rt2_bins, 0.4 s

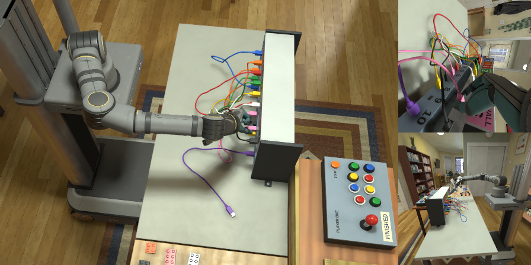R 577 -135 177, 66 0 -75, 0 100 0, 4, tips 15 27 104, 13 50 105, 6 38 53. Base. Camera 491 -824 1262, -6 51 -86, 99 12 0

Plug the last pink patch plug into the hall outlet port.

0 133 128 128 128 128 140 255 130 142 119 132 115 118 128 127 129 128 128 128
